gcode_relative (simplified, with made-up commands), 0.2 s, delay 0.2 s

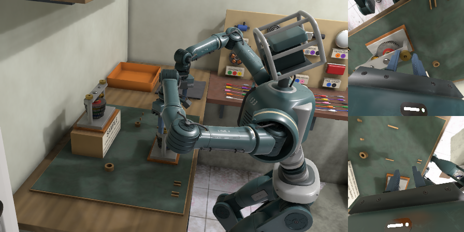R 448 -148 155, 1 0 -100, -83 -56 0, 34. L 428 134 163, 0 0 -100, 49 87 1, 34. Base. Camera 134 1255 825, 20 -86 -46, -96 -27 8

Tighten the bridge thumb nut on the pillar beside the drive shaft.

T2 G91 G1 X2.7 Y18.1 Z34.0
